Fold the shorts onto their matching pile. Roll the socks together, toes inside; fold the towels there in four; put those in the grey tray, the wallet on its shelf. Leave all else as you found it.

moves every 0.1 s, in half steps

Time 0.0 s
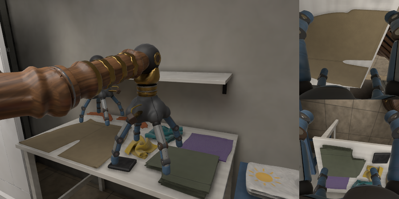C515 R499577390500600500458500591195t500390679i609500679m500609679r391500679e435513308 L436587504500600500542500409196t500610679i610500679m500390679r390500679e344550467

R497498501 L497498501
E491497
E467491
E435482
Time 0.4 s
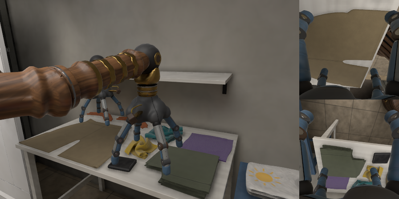C515 R500577390500600500458500591195t500390679i609500679m500609679r391500679e435513308 L436587505500600500542500409196t500610679i610500679m500390679r390500679e344550467

E402473
E378465
E366462
E369463
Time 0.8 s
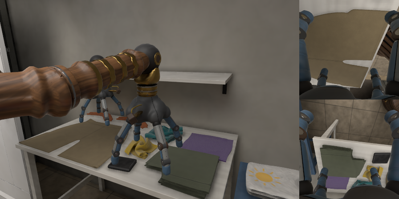C515 R500577390500600500458500591195t500390679i609500679m500609679r391500679e435513308 L436587504500600500542500409196t500610679i610500679m500390679r390500679e344550467

E387468
E417477
E452487
hold
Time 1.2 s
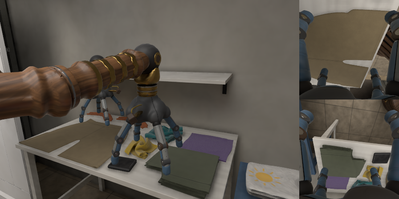C515 R499577390500600500458500591195t500390679i609500679m500609679r391500679e435513308 L436587504500600500542500409196t500610679i610500679m500390679r390500679e344550467

hold
hold
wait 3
E503500
E516500
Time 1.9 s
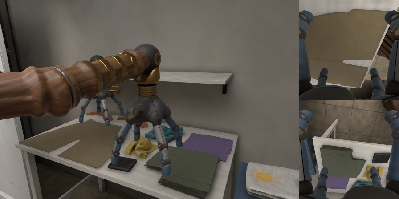C515 R500577390500600500458500591195t500390679i609500679m500609679r391500679e435513308 L436587504500600500542500409196t500610679i610500679m500390679r390500679e344550467

E540501
E569502
E597502
E622503
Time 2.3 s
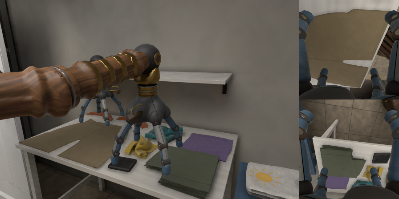C515 R500577390500600500458500591195t500390679i609500679m500609679r391500679e435513308 L436587504500600500542500409196t500610679i610500679m500390679r390500679e344550467

E642504
E657504
E664504
E664504
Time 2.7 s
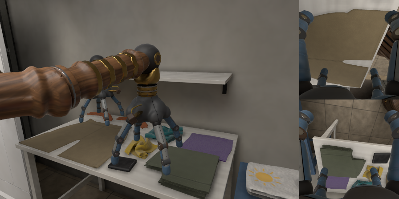C515 R500577390500600500458500591195t500390679i609500679m500609679r391500679e435513308 L436587505500600500542500409196t500610679i610500679m500390679r390500679e344550467

E657505
E643504
E623504
E597503
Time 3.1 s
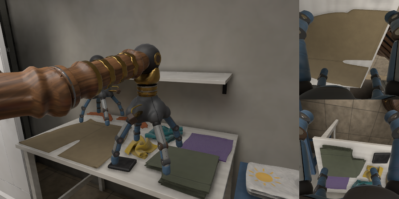C515 R499577390500600500458500591195t500390679i609500679m500609679r391500679e435513308 L436587505500600500542500409196t500610679i610500679m500390679r390500679e344550467

E568502
hold
hold
hold
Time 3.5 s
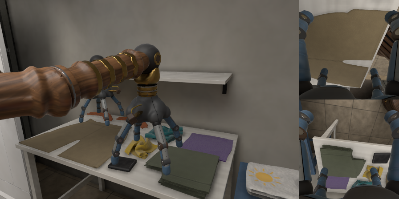C515 R500577390500600500458500591195t500390679i609500679m500609679r391500679e435513308 L436587504500600500542500409196t500610679i610500679m500390679r390500679e344550467

hold
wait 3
E496503
E479516
E457535
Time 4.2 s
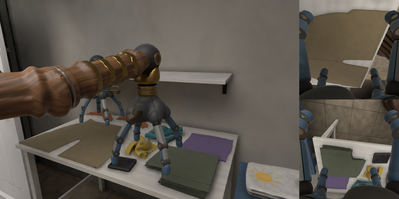C515 R500577390500600500458500591195t500390679i609500679m500609679r391500679e435513308 L436587505500600500542500409196t500610679i610500679m500390679r390500679e344550467

E443546
E450540
hold
hold
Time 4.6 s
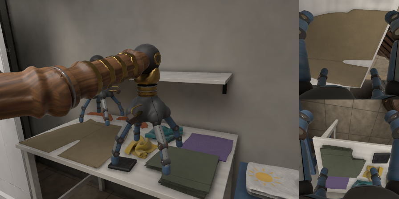C515 R500577390500600500458500591195t500390679i609500679m500609679r391500679e435513308 L436587504500600500542500409196t500610679i610500679m500390679r390500679e344550467

hold
hold
hold
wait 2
B501499503
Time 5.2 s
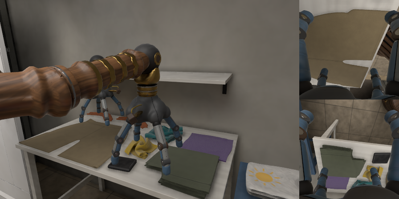C515 R500577390500600500458500591195t500390679i609500679m500609679r391500679e435513308 L436587505500600500542500409196t500610679i610500679m500390679r390500679e344550467

B503496512
B505492524
B508488536
B511484547
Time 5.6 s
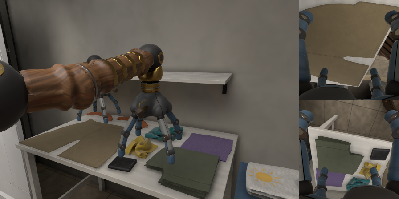C515 R503577405500600500451500587195t500390679i609500679m500609679r391500679e444513315 L429587513500600500549500413196t500610679i610500679m500390679r390500679e342550468

B514481556
B515479564
B517477570
B518476573
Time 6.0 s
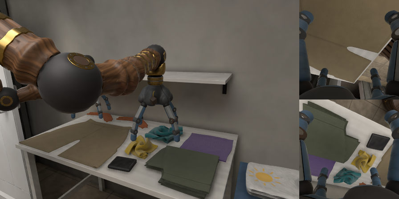C515 R506577438500600500434500575195t500390679i609500679m500609679r391500679e465513338 L412587530500600500566500425196t500610679i610500679m500390679r390500679e336550468

B518476574
B517476574
B517477571
B516479565
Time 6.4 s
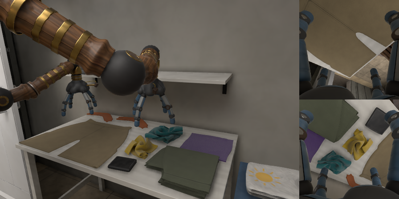C515 R502577476500600500419500559195t500390679i609500679m500609679r391500679e485513369 L390587544500600500581500441196t500610679i610500679m500390679r390500679e329550467

B514481557
B511484548
B508488538
L496498498 B505492526
